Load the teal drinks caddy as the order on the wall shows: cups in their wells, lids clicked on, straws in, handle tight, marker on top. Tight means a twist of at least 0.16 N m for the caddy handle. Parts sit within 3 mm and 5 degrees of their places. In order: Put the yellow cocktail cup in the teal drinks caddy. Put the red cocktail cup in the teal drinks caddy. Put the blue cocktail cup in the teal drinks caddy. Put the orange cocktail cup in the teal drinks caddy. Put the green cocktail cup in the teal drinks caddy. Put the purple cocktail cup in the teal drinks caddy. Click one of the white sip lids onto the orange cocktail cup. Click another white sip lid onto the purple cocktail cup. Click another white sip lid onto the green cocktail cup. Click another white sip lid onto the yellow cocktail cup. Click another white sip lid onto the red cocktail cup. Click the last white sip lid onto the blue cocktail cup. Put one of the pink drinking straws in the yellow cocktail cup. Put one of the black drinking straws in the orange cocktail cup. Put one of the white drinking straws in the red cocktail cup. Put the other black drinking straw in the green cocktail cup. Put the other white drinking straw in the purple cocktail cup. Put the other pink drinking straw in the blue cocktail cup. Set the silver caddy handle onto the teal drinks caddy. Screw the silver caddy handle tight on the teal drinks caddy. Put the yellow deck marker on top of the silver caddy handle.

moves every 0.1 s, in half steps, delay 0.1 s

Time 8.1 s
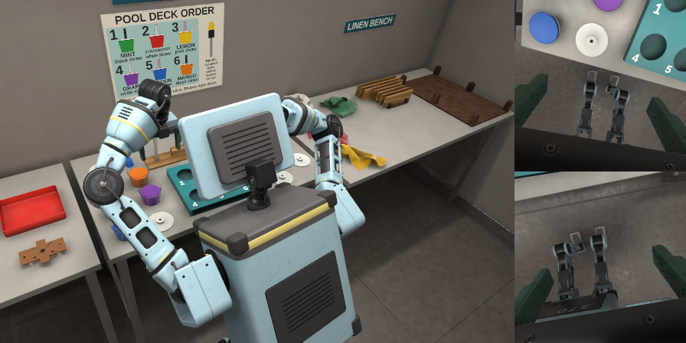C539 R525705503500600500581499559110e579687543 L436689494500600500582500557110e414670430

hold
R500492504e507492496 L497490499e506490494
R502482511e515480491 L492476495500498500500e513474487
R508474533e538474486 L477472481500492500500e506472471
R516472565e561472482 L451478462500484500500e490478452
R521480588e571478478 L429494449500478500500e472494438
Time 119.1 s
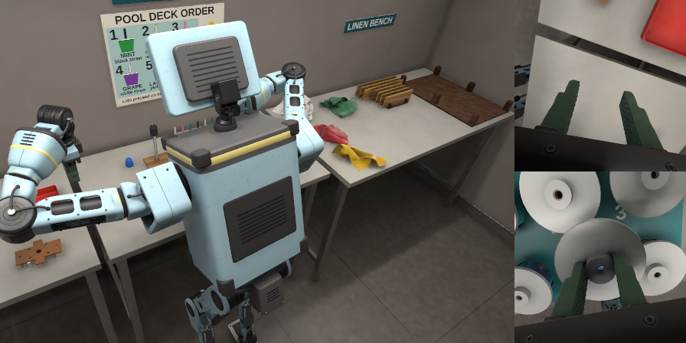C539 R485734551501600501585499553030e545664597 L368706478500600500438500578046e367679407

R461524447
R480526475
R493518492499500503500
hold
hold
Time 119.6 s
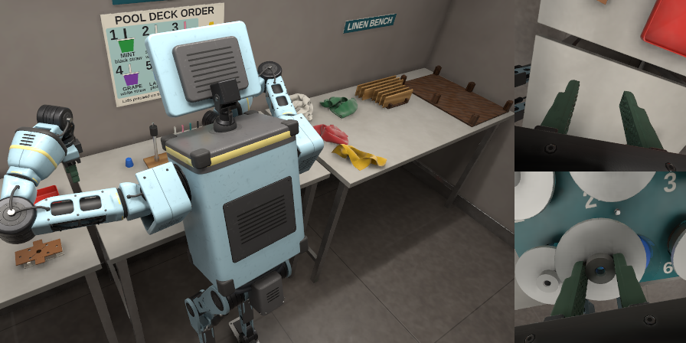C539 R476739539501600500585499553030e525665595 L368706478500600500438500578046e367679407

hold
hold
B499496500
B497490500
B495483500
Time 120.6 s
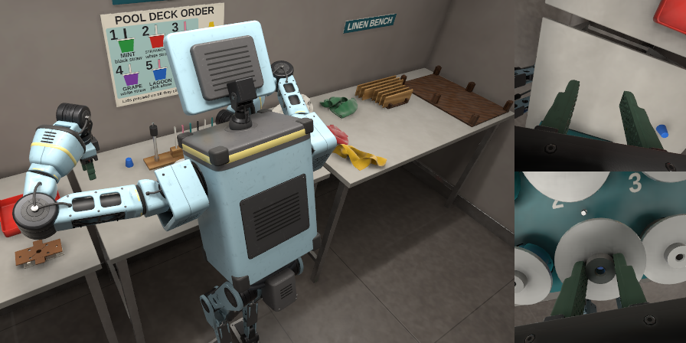C539 R490739543500600500585500553030e538665600 L381706483500600500438500578046e380679411

B491467500
R500500500 B491470500
B492474499
B494479499
B496485500
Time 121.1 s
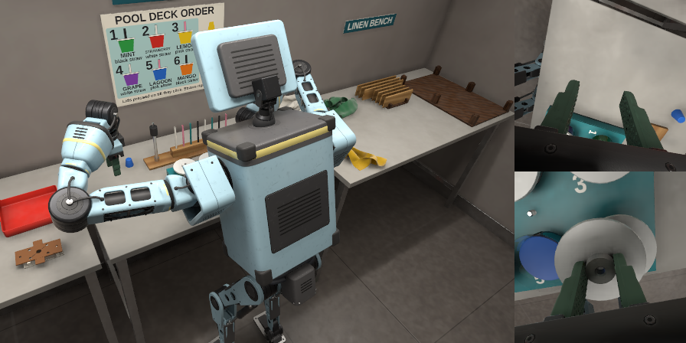C539 R507739549500600500585500553030e556665605 L399706489500600500438500579046e397679418

B498492500
hold
hold
hold
hold
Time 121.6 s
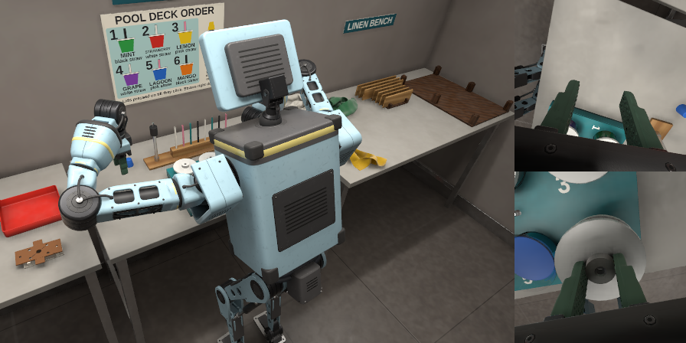C539 R511739551500600500585500553030e560665607 L402706491500600500438500579046e401679419

hold
hold
hold
R496488498
R492478495
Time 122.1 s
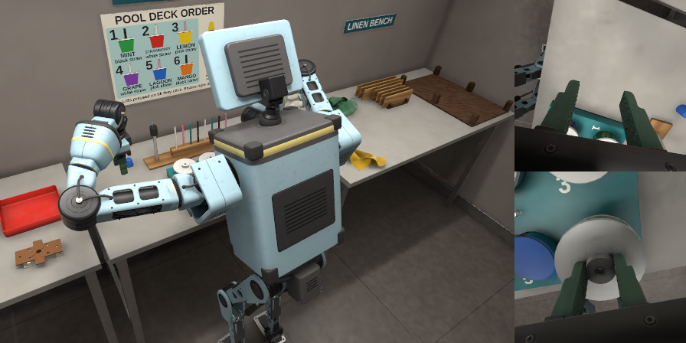C539 R511739551500600500585500553030e560665607 L402706491500600500438500579046e401679419

R474478483
R454486470
R433502459500498500500
R424520452
R428530455e414516463
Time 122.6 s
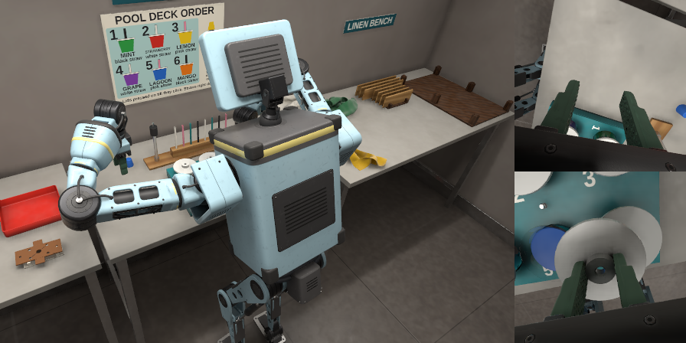C539 R501736545500600500585499553030e548663603 L402706491500600500438500579046e401679419

R438532460e430514465
R458530474
R477524486498498501500
R492512495
hold
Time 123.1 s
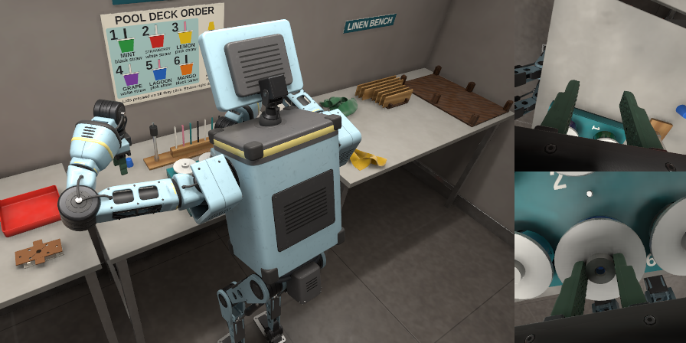C539 R487743536500600500584500554030e532667595 L402706491500600500438500579046e401679419

hold
hold
R499508503
R500516507
R499520505
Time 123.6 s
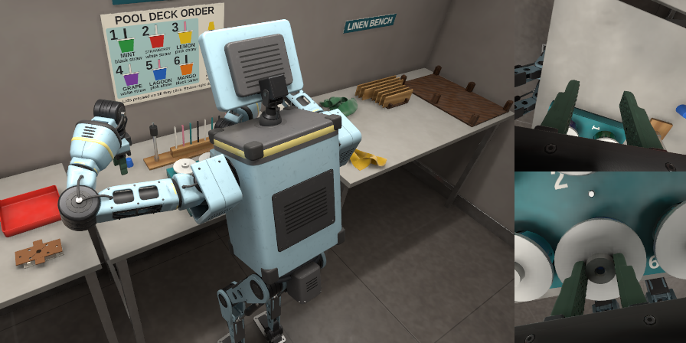C539 R487745536500600500584500554030e532668595 L402706491500600500438500579046e401679419

R499518503
R500518500
R502518499
R500520500
R500524500
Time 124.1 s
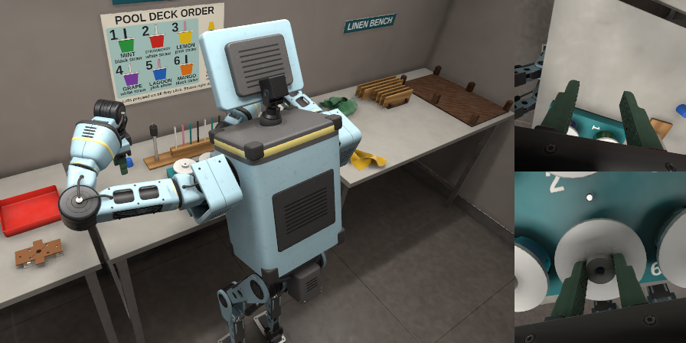C539 R487748537500600500584500554030e531670595 L402706491500600500438500579046e401678419

hold
hold
R500516500
R500506500
R500496500
R499490498
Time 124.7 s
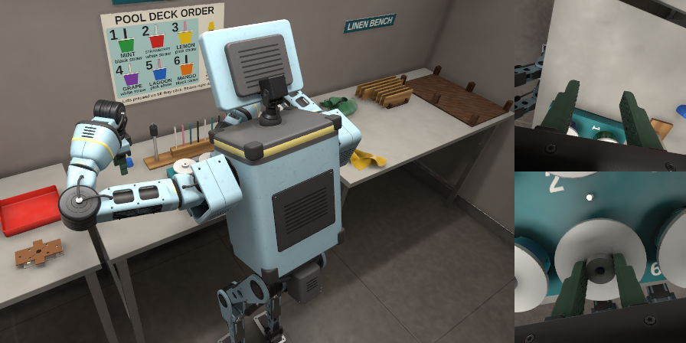C539 R487748537501600500584500554030e531671596 L402706491500600500438500579046e401679419

R499488498
hold
hold
hold
R500506500
R500510500500500500516
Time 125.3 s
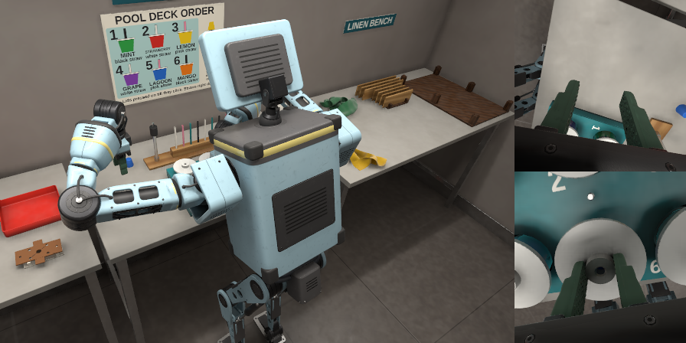C539 R487747537500600500584500554030e532670596 L402706491500600500438500579046e401679419

R500508500
hold
hold
R501498502
R501486502
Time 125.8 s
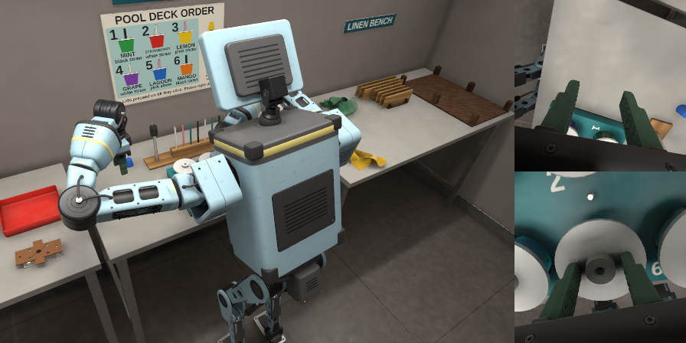C539 R487748537500600500584500554046e531671596 L402706491500600500438500579046e401679419

R500472507500498500500
R498456532500492500500
R499444559500486500500e547470520
R499448583500478500500e560474527
R497458595502474499500
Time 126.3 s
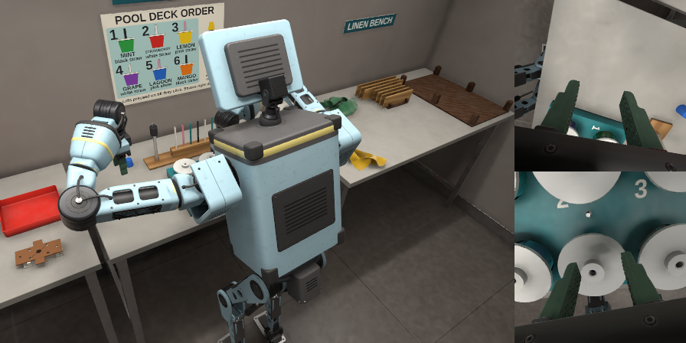C539 R487737545500600500579500561046e538666598 L402706491500600500438500579046e401679419

R495466604502474499500
R495472604500472500480
R497476607500472500500
R497478607502472499500
R497480607502472499500
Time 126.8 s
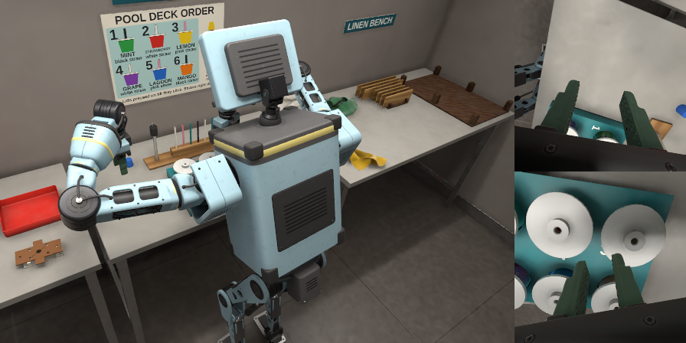C539 R485729573500600499561501579026e554666606 L402706491500600500438500579046e401679419

R497482607502470499500e529504508
R497484607503470501500e522500505
R497484607503472501500
R497486607502472499500
R496490605502470499500
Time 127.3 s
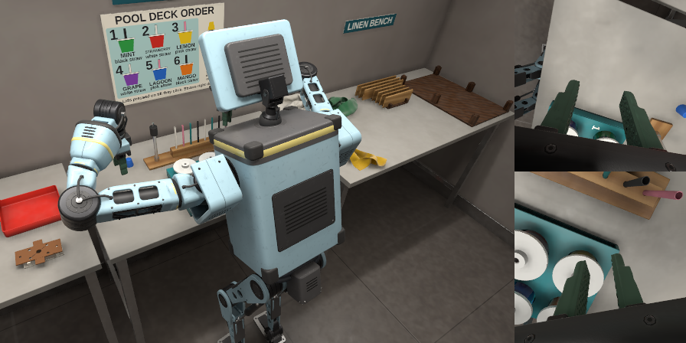C539 R484724602500600500538500593026e561667608 L402706491500600500438500579046e401679419

R497496603502472499500
R495502592500474500500
R497510565500482500500
R497516534502490499500
R499512514
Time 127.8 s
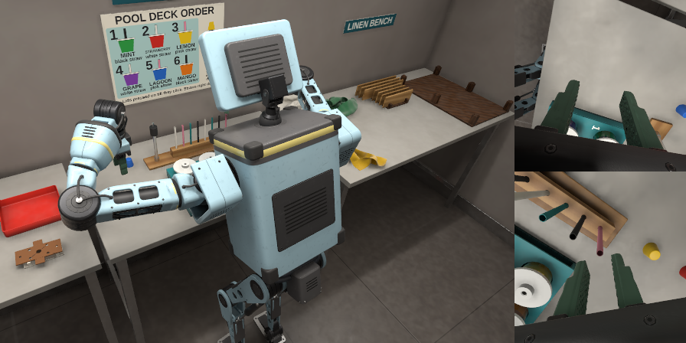C539 R483724625500600499517501599026e559672608 L402706491500600500438500579046e401679419

hold
hold
hold
R494506494e496492498
R489514490e493496497
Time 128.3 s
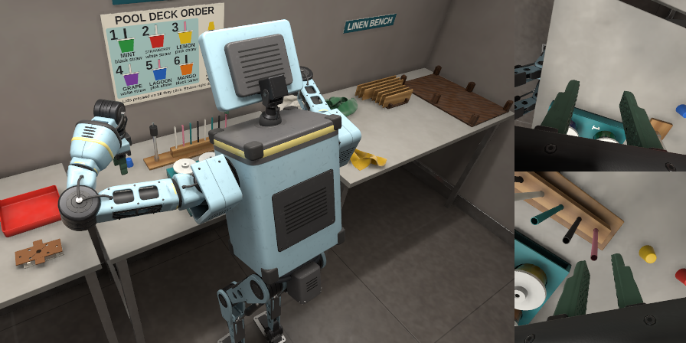C539 R483725626500600500516500599026e558672608 L402706491500600500438500579046e401679419

R490530492
R495544496
R499546498
R500534500
R500518500
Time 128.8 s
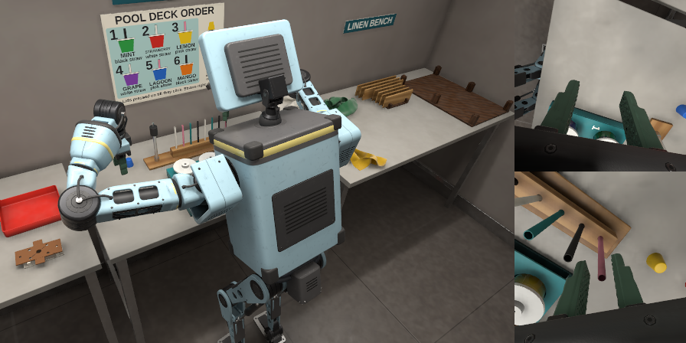C539 R482734625501600500516500599026e557675608 L402706491500600500438500579046e401679419

hold
R500500500
R500500500501500502474
hold
hold
hold
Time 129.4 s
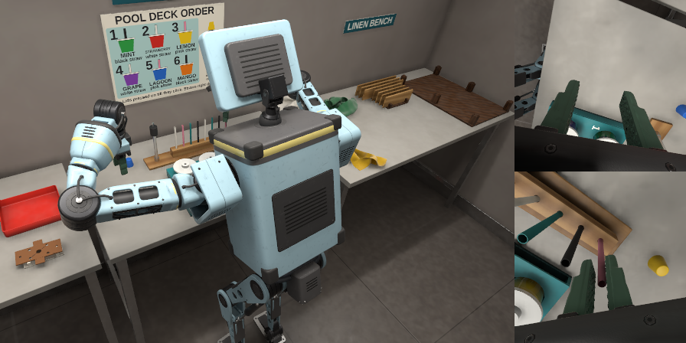C539 R482736625500600500516500599007e557677608 L402706491500600500438500579046e401679419

R499498498
R500484500
R500468500
R501446497
R502432492
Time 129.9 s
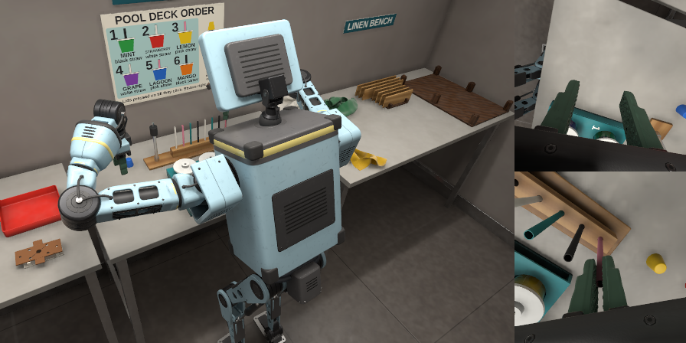C539 R482732625500600501516500599007e557675608 L402706491500600500438500579046e401679419

R510428466e514458496
R517436436499498498500e528458497
R524446413e534464498
R528456404498498501500e532472499
R529464398e527474498
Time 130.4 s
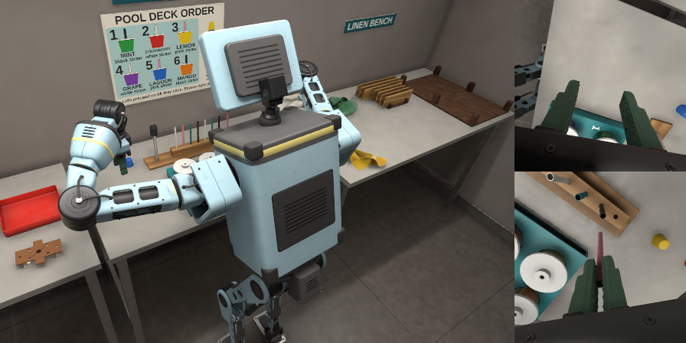C539 R485715612500600501515499599007e562665608 L402706491500600500438500579046e401679419

R528470396e521476496
R529478401497498499500e513476494
R526480407
R519492430
R512502458
